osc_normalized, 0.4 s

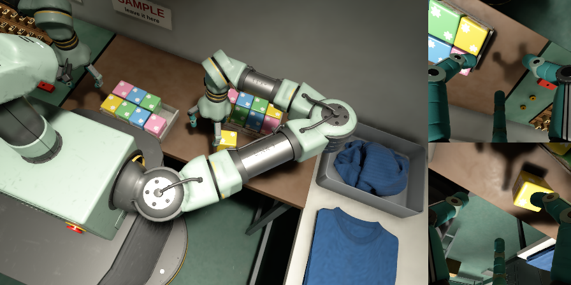R 338 -221 137, -13 -4 -99, 8 -100 3, 92, tips 0 -54 147, 47 27 147, -47 27 146. L 328 198 165, 0 0 -100, -82 57 0, 69, tips 0 43 147, 37 -21 147, -37 -21 147. Base. Camera -80 -315 907, 44 8 -90, 36 -93 9

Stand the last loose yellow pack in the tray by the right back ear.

[0.029, -0.201, -0.058, -0.042, 0.025, -0.209, -0.30, 0.000, 0.000, 0.000, 0.000, 0.000, 0.000, 0.000, 0.000, 0.000, 0.000, -0.002, 0.000, 0.004, 0.000, 0.000, 0.02, 0.000, 0.000, 0.000, 0.000, 0.000, 0.000, 0.000, 0.000, 0.000, 0.000, 0.000, 0.000]
